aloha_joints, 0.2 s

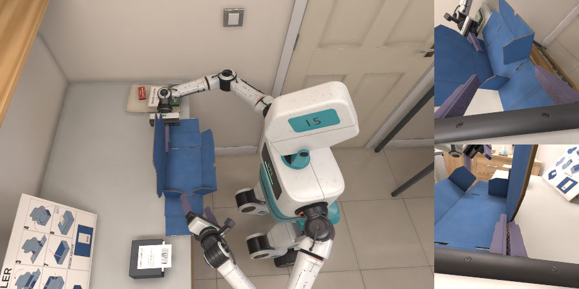R joints 70 65 -71 75 -23 73 -87, 525 -243 887, 14 96 -26, 99 -14 -1, 3. L joints 64 52 -49 116 -72 60 -80, 437 37 926, 13 -85 -51, -64 32 -70, 114. Torso joints 188. Base. Camera 451 433 2005, -12 -50 -86, -98 20 1
[1.115, 0.905, -0.853, 2.024, -1.255, 1.046, -1.391, 0.89, 1.216, 1.139, -1.245, 1.310, -0.405, 1.278, -1.521, 0.02, 0.188, 0.000, 0.000, 0.000]

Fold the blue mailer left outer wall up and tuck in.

[1.005, 0.995, -0.809, 2.072, -1.181, 0.962, -1.377, 0.89, 1.213, 1.140, -1.244, 1.312, -0.403, 1.275, -1.528, 0.00, 0.188, 0.000, 0.000, 0.000]
